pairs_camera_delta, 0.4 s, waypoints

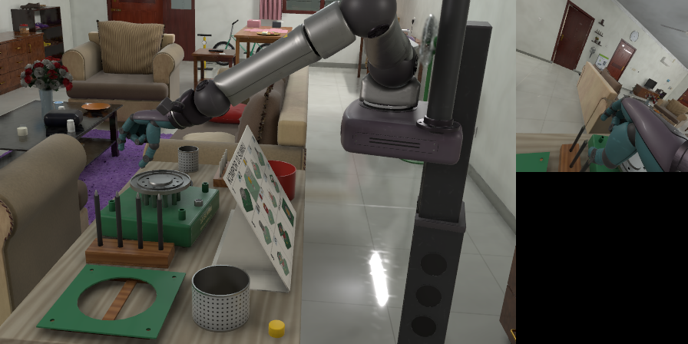R -279 -41 1199, -45 83 32, -75 -55 36, 35, tips 15 12 124, 15 81 125, 6 44 75, -10 40 66, -21 39 60. Base. Camera 666, 3 -94 -35

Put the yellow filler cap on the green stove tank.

position x=+86 y=+37 z=-118 rotation rx=-10.7 ry=+12.6 rz=-0.1 grip=-1 thumb thumb_x=+0 thumb_y=+0 thumb_z=+0 index index_x=+0 index_y=+0 index_z=+0 middle middle_x=+0 middle_y=+0 middle_z=+1 ring ring_x=-1 ring_y=+0 ring_z=+1 little little_x=+1 little_y=+0 little_z=+0 | base forward=+0 left=+0 turn_left=+0.0
